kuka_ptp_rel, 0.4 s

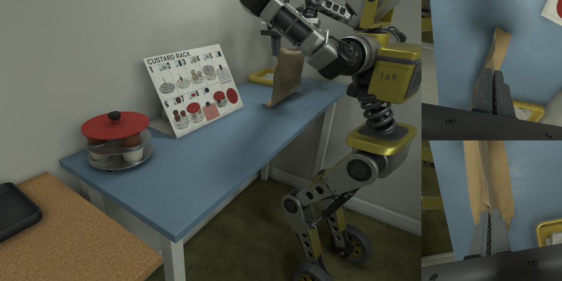R joints 100 52 -74 102 -60 95 -43, 404 -159 246, -8 40 -91, 98 18 0, 2. L joints 136 39 -110 113 -51 76 -13, 360 93 250, 3 -20 -98, 98 18 0, 2. Torso joints 351. Base. Camera -348 1077 463, 66 -59 -46, -66 -75 0

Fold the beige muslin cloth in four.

R: PTP_REL {A1 2.41, A2 -8.13, A3 0.26, A4 -12.36, A5 -0.53, A6 3.62, A7 -2.59}
R: GRIP(0.0)
L: PTP_REL {A1 -1.16, A2 -1.60, A3 0.90, A4 -10.72, A5 0.80, A6 6.58, A7 -6.78}
L: GRIP(5.1)
